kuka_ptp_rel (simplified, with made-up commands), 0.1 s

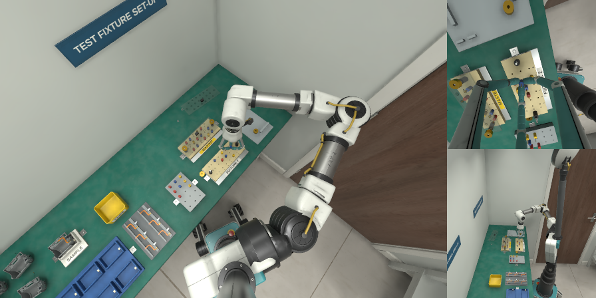R joints 116 59 -105 117 -82 86 81, 448 -202 77, 0 1 -100, -91 42 0, 7, tips 0 -11 199, 9 5 199, -8 5 199. Torso joints 241. Base. Camera 151 -32 938, 33 -15 -93, -42 -91 0

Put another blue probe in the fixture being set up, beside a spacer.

PTP_REL {A1 -0.35, A2 0.09, A3 -0.04, A4 -0.06, A5 -0.34, A6 -0.22, A7 -0.12}
GRIP(0.0)
SET_middle({middle_x -1.0, middle_y 1.0, middle_z 0.0})
